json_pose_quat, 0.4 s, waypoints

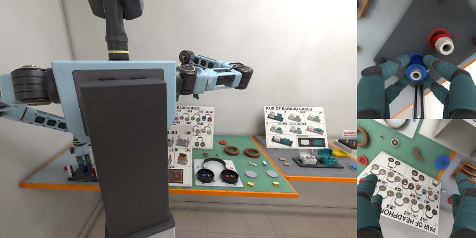R 332 -361 379, 0 0 -100, 0 100 0, 112, tips 19 -66 131, 19 66 131, -19 66 131, -19 -66 131. L 352 224 49, 2 5 -100, -96 -29 -3, 19, tips 19 17 131, 19 -17 132, -19 -17 131, -19 17 131. Base. Camera -522 27 590, 87 -35 -35, -37 -93 0
{"right": {"position": [0.332, -0.361, 0.379], "rotation": [0.001, 0.000, -1.000, 0.000], "gripper": 0.112, "thumb": [0.019, -0.066, 0.131], "index": [0.019, 0.066, 0.131], "middle": [-0.019, 0.066, 0.131], "ring": [-0.019, -0.066, 0.131]}, "left": {"position": [0.352, 0.224, 0.049], "rotation": [0.024, -0.802, 0.596, 0.005], "gripper": 0.019, "thumb": [0.019, 0.017, 0.131], "index": [0.019, -0.017, 0.132], "middle": [-0.019, -0.017, 0.131], "ring": [-0.019, 0.017, 0.131]}, "base": [0.000, 0.000, 0.000]}

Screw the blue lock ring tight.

{"left": {"position": [0.352, 0.225, 0.049], "rotation": [0.026, -0.974, 0.225, -0.002], "thumb": [0.019, 0.018, 0.131]}}
